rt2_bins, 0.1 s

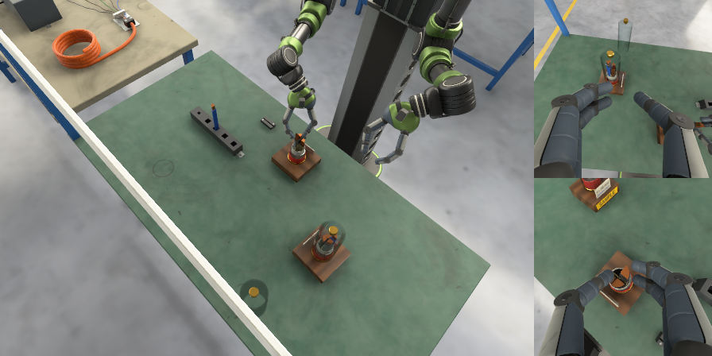R 493 61 163, 46 41 -79, 69 -72 3, 24, tips 0 -21 146, 12 20 146, -12 20 147. L 502 317 323, 77 3 -64, 4 -100 0, 29, tips 0 24 146, 12 -22 146, -12 -23 146. Base. Camera 1062 469 1039, -37 -35 -86, -72 69 3

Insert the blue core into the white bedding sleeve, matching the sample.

0 127 124 136 128 126 125 190 128 128 128 128 128 128 128 128 128 128 128 128 128 128 128 196 128 128 128 128 128 128 128 128 128 128 128 128
